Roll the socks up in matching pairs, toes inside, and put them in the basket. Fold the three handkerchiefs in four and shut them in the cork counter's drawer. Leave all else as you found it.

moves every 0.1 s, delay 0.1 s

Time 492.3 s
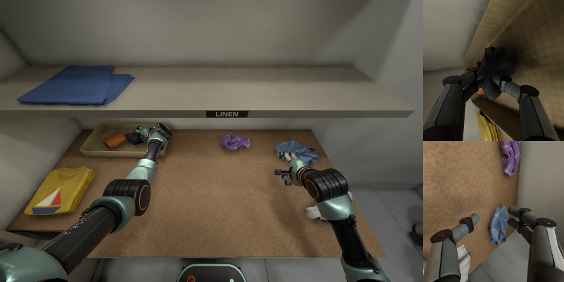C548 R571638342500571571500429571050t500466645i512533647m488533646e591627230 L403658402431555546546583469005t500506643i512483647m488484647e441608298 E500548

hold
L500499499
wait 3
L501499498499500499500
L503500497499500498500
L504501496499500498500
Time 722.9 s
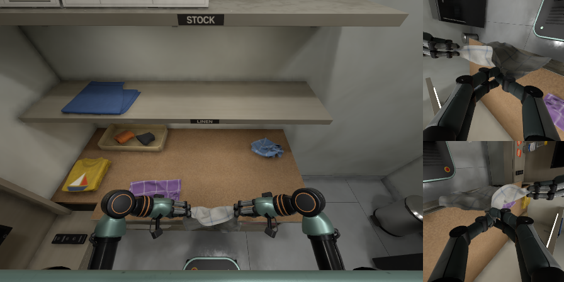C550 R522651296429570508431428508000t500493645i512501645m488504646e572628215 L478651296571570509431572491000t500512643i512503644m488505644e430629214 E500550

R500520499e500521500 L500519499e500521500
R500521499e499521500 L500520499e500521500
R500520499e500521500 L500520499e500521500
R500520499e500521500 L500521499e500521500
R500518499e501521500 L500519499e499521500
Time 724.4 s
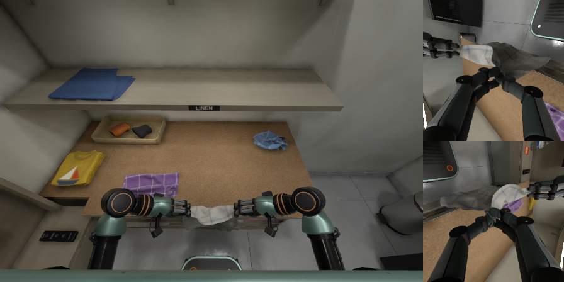C550 R522651297429570508430429508000t500493645i512501645m488504646e572630216 L477651298571570510430571491000t500512643i512503644m488505644e431630215 E500550

R501514510500500497500 L499514510499500503500
R501514510500500497500 L500514510500500503500
R501514510500500497500 L500514510500500503500
R500513509500500497500 L499513510500500503500
R500514509500500497500 L499514510500500503500
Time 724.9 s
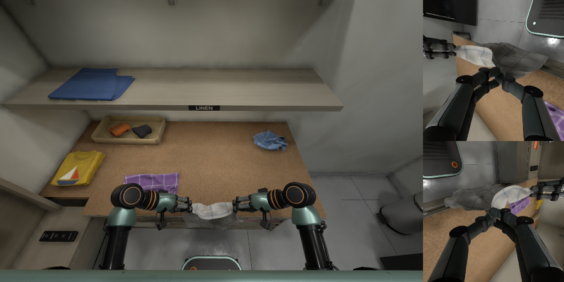C550 R523659303433574508427433508000t500493645i512501645m488504646e566632220 L477659303567574509427568491000t500512643i512503644m488505644e436632220 E500550

R500514510500500497500 L499514510500500503500
R501514510500500497500 L499514510500500503500
R501513510500500497500 L499513510499499503500
R501514509 L499513510499499503500
R501514509500501497500 L500514509500500503500
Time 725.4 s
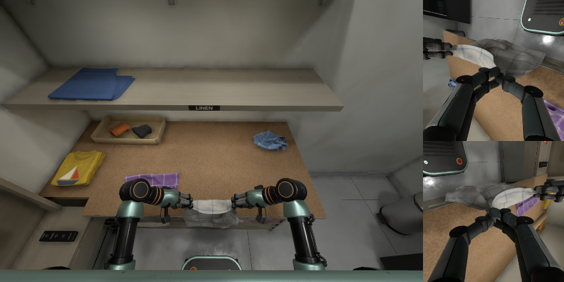C550 R523667308437577507423436509000t500493645i512501645m488504646e561633225 L477667309563577508424564490000t500512643i512503644m488505644e439633225 E500550

R500513510500501497500 L500514510500500503500
R500510512500500497500 L500511513500500503500
R500508515500500497500 L500507515500500503500
R500507516500500496500 L500506516500500503500
R500506516500500496500 L500506516499500503500
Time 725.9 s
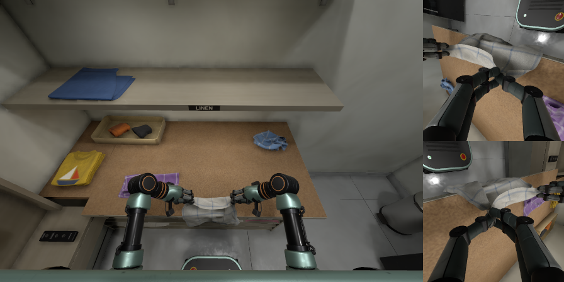C550 R523673315441580507420440510000t500493645i512501645m488504646e558634231 L477673316559580507420560490000t500511643i512503644m488504644e443634231 E500550

R500506516500500496500 L500507516499500504500
R500506516500500497500 L501506515500500504500
R500506516500500497500 L501506516500499504500
R500506516500500496500 L500506516500499504500
R500506516500500496500 L500506516500500503500
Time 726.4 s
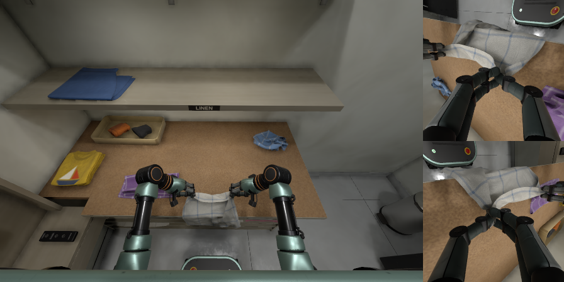C550 R523677324446584507417446510000t500493645i512501645m488505646e554634240 L477677324554584507417554489000t500511643i512503644m488504644e446634240 E500550

R500506516500500496500 L500506516500500503500
R499506516500500497500 L500506516500500504500
R500506516500500497500 L501506516500500504500
R500506516499500496500 L501506516500500503500
R500505516500500496500 L500506516500500503500
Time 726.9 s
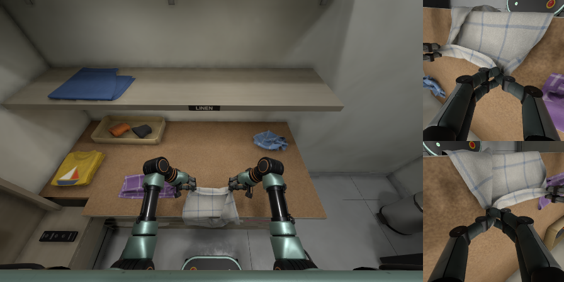C550 R524681333452587506413452510000t500493645i512501645m488505646e551633250 L477681334548587506413549489000t500511643i512503644m488504644e448633251 E500550

R500504516501500497500 L500504516501499503500
R500502516503500498500 L500502516502499502500
R500500516503501499500 L501501516503500501500
R500500516503501499500 L500500516503500501500
R500501516503500499500 L500500516503500502500
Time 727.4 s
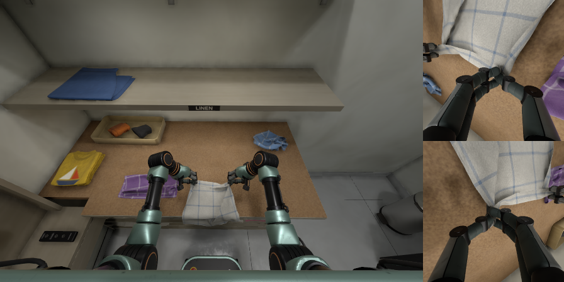C550 R524682342455589509412454510000t500493645i512501645m488505646e550631257 L477683343545589509412546491000t500511643i512503644m488504644e449631258 E500550

R500500516504500498500 L500500516503499502500
R500500516504500498500 L501501516503499501500
R500500516503500499500 L500500516504500501500
R500500516503500499500 L500500516503500501500
R501500516503500499500 L500500516503500501500
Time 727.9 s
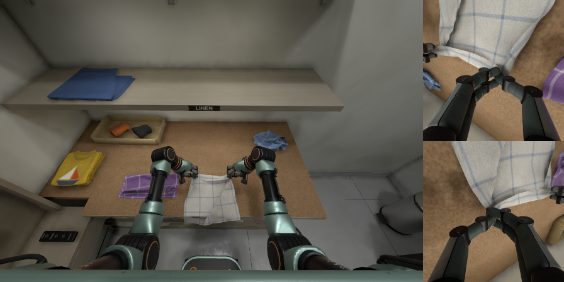C550 R524683351457589514410456507000t500493645i512501645m488505646e550630263 L477683352543589514411544493000t500511643i512503644m488504644e449629264 E500550

R500501516503500498500 L500501516503500501500
R500501516504500498500 L500501516504499502500
R499500516504500499500 L500500516503499502500
R500500516503501499500 L500500515503500501500
R501500515503501498500 L500500516503500501500
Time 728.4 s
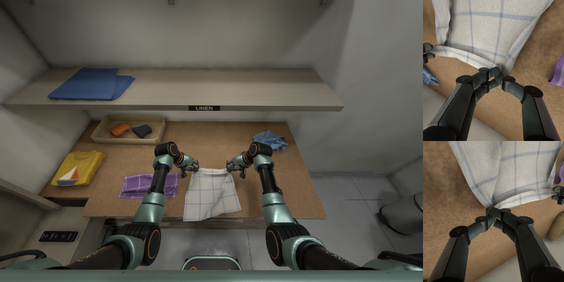C550 R524684360459589519409458505000t500493645i512501645m488505646e550627270 L477684361541589519410542495000t500511643i512503644m488504644e449627270 E500550

R500500516503500498500 L500501516503500501500
R500500516503500499500 L501500516503500501500
R500500516503500499500 L500500515503499501500
R500501515503500499500 L500500515504499501500
R500500516504500499500 L500501516504500502500
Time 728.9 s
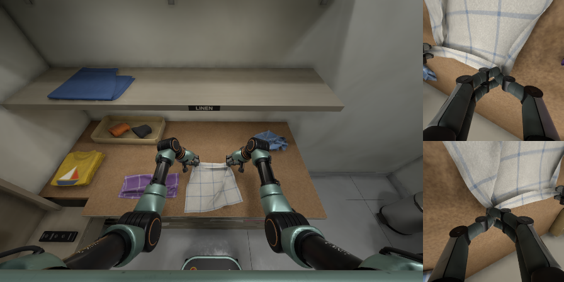C550 R524685369462589523408460503000t500493645i512501645m488505646e550624276 L478685370539589524409541496000t500511643i512503644m488504644e449624277 E500550

R500500516504500498500 L500500516503500502500
R501500514503500498500 L501500514503500501500
R500499509 L500500509
hold
hold
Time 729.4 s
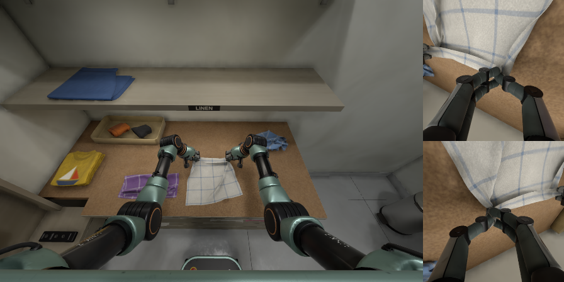C550 R524685375463589527408462502000t500493645i512501645m488505646e550621280 L478686376538589527408539498000t500511643i512503644m488504644e449621281 E500550

hold
R500499498
hold
R500499498 L500499498
R500498494499500500500 L500498493498500500500
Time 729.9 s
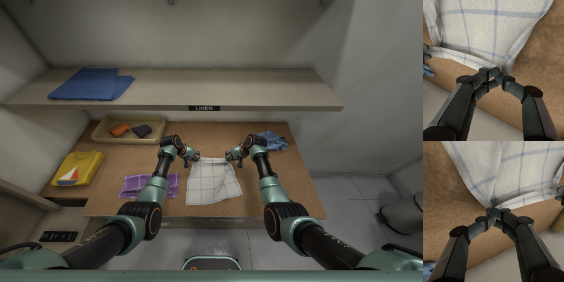C550 R524685375463589527408462502000t500493645i512501645m488505646e550621281 L478686376538589527408539498000t500511643i512503644m488504644e449621281 E500550

R500497489497500500500 L501497487497500499500
R500497487496500500500 L501496485497500499500
R500496487496500500500 L500496485497500499500
R500497487496500500500 L500497485496500499500
R501497487496500500500 L500497486496500499500
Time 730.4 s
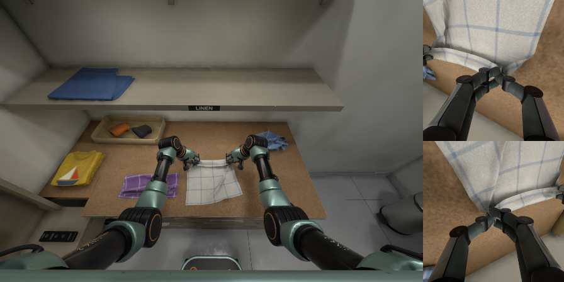C550 R524684370463590522408462504000t500493645i512501645m488505646e550623278 L478685370539589522409541496000t500511643i512503644m488504644e449623278 E500550

R501497488496500500500 L500497486496500499500
R501497487496500500500 L500497485496500499500
R500497487496500500500 L501497485496500499500
R500498487497500500500 L501498485496501499500
R500500488497500500500 L500500486497501499500
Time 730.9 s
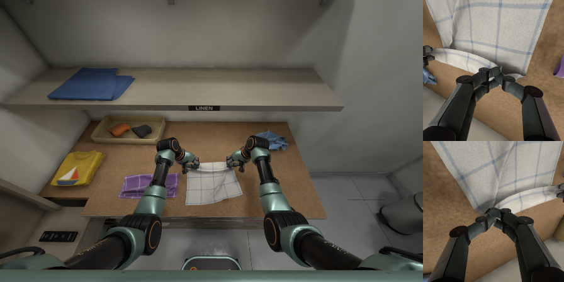C550 R524683364463592515408462507000t500493645i512501645m488505646e549624275 L478684362540590515409542493000t500511643i512503644m488504644e450625274 E500550

R501504487497500500500 L500503486497500499500
R501505489497500500500 L501505486497500499500
R501505489497500500500 L501504487498500498500
R501504489497500500500 L501505486498500498500
R501504488497500500500 L500505486497500499500
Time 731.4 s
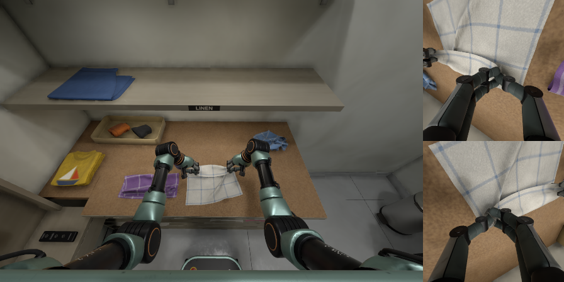C550 R525686358463592510408462509000t500493645i512501645m488505646e549626272 L478686356542590511410543491000t500511643i512503644m488504644e449627270 E500550

R501505488497499500500 L501505486497500499500
R501505488497499500500 L501505487497500498500
R501505488497500500500 L501505486497500498500
R500504489 L500504487498500499500
R500504490499500500500 L500504487499500499500
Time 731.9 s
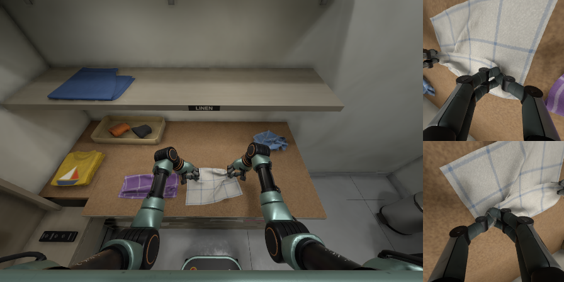C550 R525689351463593505408463511000t500493645i512501645m488505646e550627269 L479689348545589506411545489000t500511643i512503644m488504644e449629265 E500550

R500504490 L500504488
R501504491 L500504489
R501504491 L501504489
R501503491 L501504489500500499500
R500503491 L501504488
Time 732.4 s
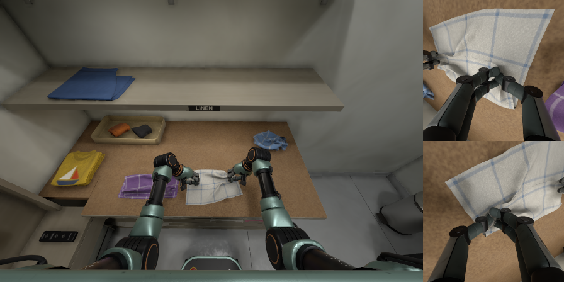C550 R526691348463593505408463511000t500493645i512501645m488505646e550629266 L479691343545589506412546489000t500511643i512503644m488504644e449630261 E500550

R500504490 L500504488
R500504491 L500503489
R500502492 L500502490500500499500
R500501492 L500501491
R500500492 L500501491
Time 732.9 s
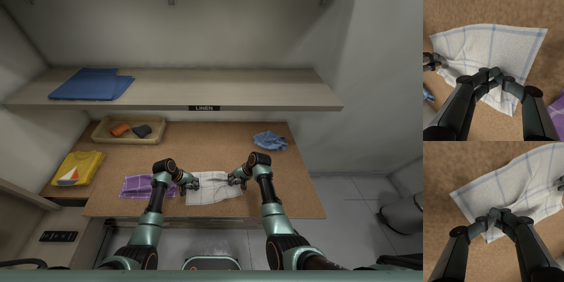C550 R526693343463593505408463511000t500493645i512501645m488505646e549630261 L479694337547588505412547489000t500511643i512503644m488504644e449632255 E500550

R500500492 L500500491
R500500492 L500500490
R500500492 L500500490
R500500493 L500500491500500499500
R500501492 L500500491
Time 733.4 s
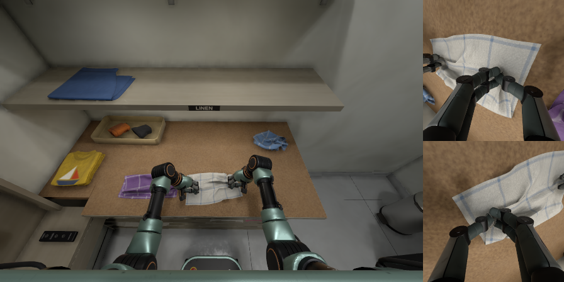C550 R526694340463593505408463511000t500493645i512501645m488505646e549631258 L479694333547588505413548489000t500511643i512503644m488504644e449633251 E500550

R500500492 L499500491
R500500493 L500500491
R500500493 L500500491
R500500493 L500500492500500499500
R500500495 L500500494
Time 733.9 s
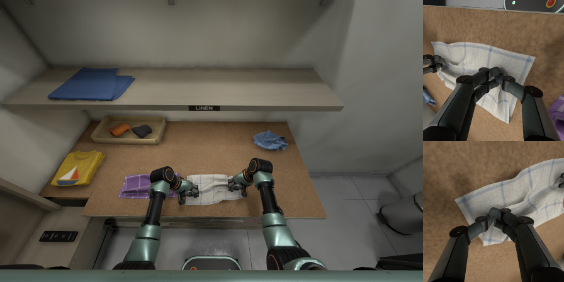C550 R526694337463593505408463511000t500493645i512501645m488505646e549632255 L479694329548588506413548489000t500511643i512503644m488504644e449633247 E500550

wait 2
R500499499
hold
R500499496 L499499497
R500499493 L499499494
R501499491 L499500493
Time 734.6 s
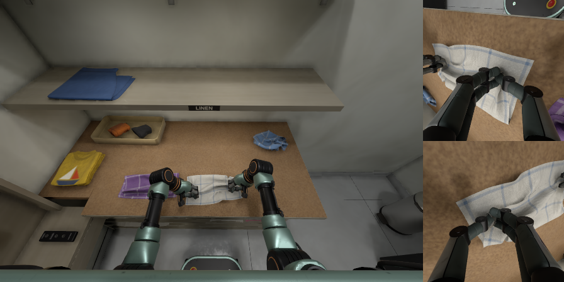C550 R526694336463593505408463511000t500493645i512501645m488505646e548632253 L479694328548587506413549489000t500511643i512503644m488504644e449633246 E500550

R501499492 L499499494
R501499492 L499499494
R501499492 L499499493
R501499492 L499499493
R500499492 L498499494
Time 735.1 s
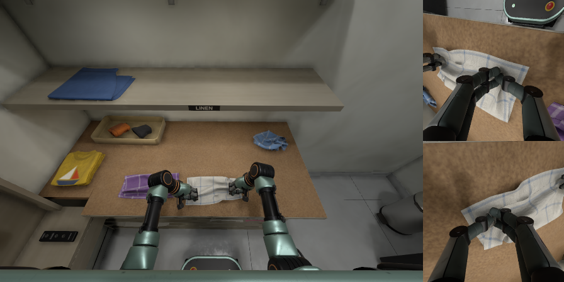C550 R526694332463593505408463511000t500493645i512501645m488505646e548633249 L478694325548587505413549489000t500511643i512503644m488504644e449633243 E500550

R500499492 L498499494
R501499493 L499499494
R501499496
hold
hold
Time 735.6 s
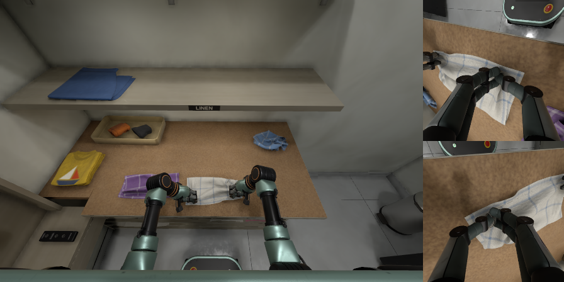C550 R526694329463593505408463511000t500493645i512501645m488505646e548633246 L478694323548587505413549489000t500511643i512503644m488504644e448634241 E500550

hold
R500499499
R499500499 L499500499
R499501499 L499501499
R499502499 L499502499
R499502500 L498502499
R499502500 L498502499
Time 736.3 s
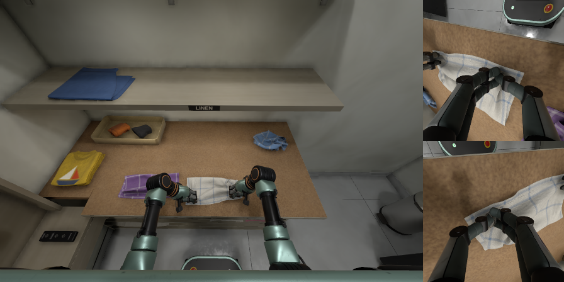C550 R526694329463593505408463511000t500493645i512501645m488505646e548633247 L477695323548587506413549489000t500511643i512503644m488504644e448634241 E500550

hold
hold
R500501499t500523486m500481490 L498500499500499501500m500514492
R502500500499500499500t500514492i500493496m500490494 L497500499500499502500t500489494i500503497m500504496
R503500500499500498500t500495498i500510500m500507499 L497500499500500503500t500503500i500486502m500485501
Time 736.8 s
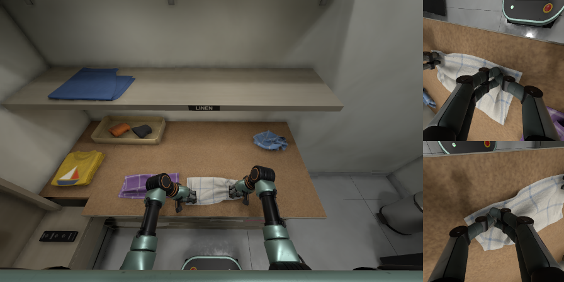C550 R526695329463593505408463511000t500493645i512501645m488505646e548633247 L477695323548588506413548489000t500511643i512503644m488504644e448634241 E500550

R503500500500500497500t500482500i500520501m500519500 L497499499500500503500t500514502i500478502m500480501
R502499500500500498500t500480501i500523502m500520501 L497498499499500502500t500517503i500477502m500474502
R502498500500500498500t500484502m500516501 L497498498499500502500t500517503i500481502m500480502
R503499499500500498500t500488502i500508501m500507501 L496500498500500503500t500516503i500489501m500489501
R503500499500500497500t500490502m500502500 L496501499500500503500t500515503
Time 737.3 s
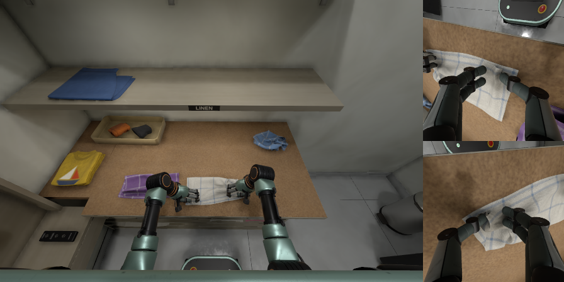C550 R528694329467594504406467511030t500478644i512525647m488525647e547633248 L475694323543590506411544489028t500521644i512476646m488476646e449634241 E500550

R503501500t500491502 L496501499499500503500t500515503
R503501500499500498500t500491502 L496501499499500503500t500515503
R504501500499500498500t500491502 L496502499t500514503
R504500500500500497500t500490502 L496502499499500502500t500514503
R504500500500500497500 L495502498499500503500
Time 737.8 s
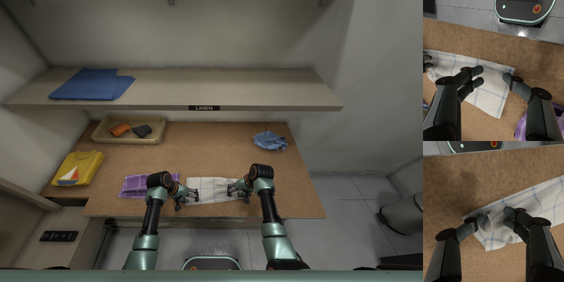C550 R529694330470595503405470511033t500475645i512525647m488525647e547633249 L474694323540591505409540489033t500525644i512475647m488475646e450634241 E500550

R504501500 L496502498
L497502498500500502500
R503501499500500499500
Rt500493502
hold
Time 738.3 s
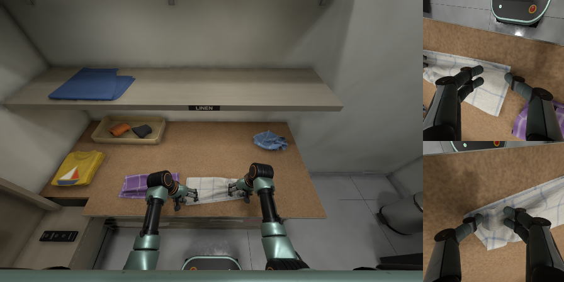C550 R530694330473596504405472511036t500473645i512525647m488526647e547633249 L472693323537593505408537489036t500528645i512474647m488475646e450633241 E500550

Lt500509502
R501499498 L499501498
R502496498 L498497498t500508502
R502493499t500496501 L498495498t500507502
R502491499 L498493499t500504501
R501491499t500506498i500497499m500497499 L499491499t500498500
